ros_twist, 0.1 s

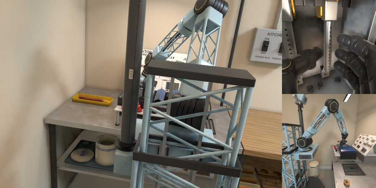R 617 307 113, 2 39 -92, 2 92 39, 23, tips 0 -24 176, 30 23 179, 0 22 178, -30 21 179. Base. Camera -841 68 671, 94 12 -33, 16 -98 8

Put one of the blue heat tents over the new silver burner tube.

twist: {linear: {x: -0.005, y: -0.016, z: 0.222}, angular: {x: 0.00, y: 0.00, z: 0.00}}
gripper: {position: 0.023}
thumb: {thumb_x: 0.000, thumb_y: 0.000, thumb_z: 0.000}
index: {index_x: 0.000, index_y: 0.000, index_z: 0.000}
middle: {middle_x: 0.000, middle_y: 0.000, middle_z: 0.000}
ring: {ring_x: 0.000, ring_y: 0.000, ring_z: 0.000}
cmd_vel: {linear: {x: 0.000, y: 0.000}, angular: {z: 0.00}}
